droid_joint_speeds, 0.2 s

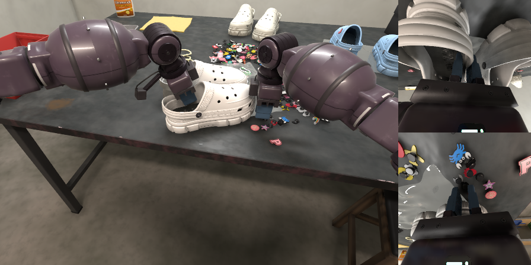R joints 104 30 -48 58 61 -96 -49, 862 -48 25, 0 0 -100, -100 -5 0, 16. L joints 100 61 -60 91 74 -68 -9, 835 160 62, 31 -23 -92, 85 50 16, 12. Torso joints 75. Camera 338 18 403, 72 16 -68, 22 -98 0

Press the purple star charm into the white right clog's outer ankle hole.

[0.02, 0.00, 0.01, -0.01, 0.01, -0.01, -0.01, 0.83, 0.00, 0.00, 0.00, 0.00, 0.00, 0.00, 0.00, 1.00, 0.000]
